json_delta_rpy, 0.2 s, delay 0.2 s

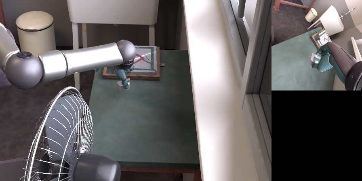R 522 -66 74, 20 2 -98, -4 100 1, 18, tips 15 24 124, 16 70 125, 7 45 63, -10 43 56, -22 41 51. Base. Camera 235 -1382 1052, 20 77 -60, 97 -24 1

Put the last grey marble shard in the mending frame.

{"arm": {"position": {"x": -4.8, "y": 42.0, "z": -1.8}, "rotation": {"roll": 0.0, "pitch": 0.0, "yaw": 15.8}, "grip": 0.03}}
